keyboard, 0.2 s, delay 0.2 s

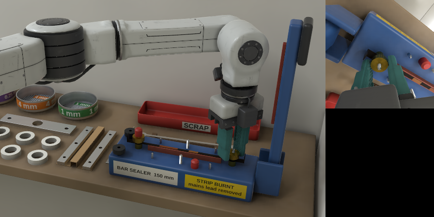R 152 538 823, 0 100 0, -88 0 -47, 27. Camera 618, 1 48 88, 100 -3 0

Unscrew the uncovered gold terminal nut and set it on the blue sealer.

> a2 s3 q25 x8
